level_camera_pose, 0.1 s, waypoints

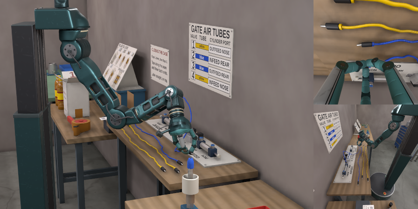R 119 644 1873, 27 96 10, 13 -13 98, 4, tips 0 -5 147, 7 4 149, -16 9 152. Base. Camera 697, 0 23 97, 100 1 0
R530661718527596510513487598004t500500500i500500500m500500500 B500500500

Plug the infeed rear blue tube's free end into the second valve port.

R529659728545587520514471595034t499519487i465485466m544477458 B501500500
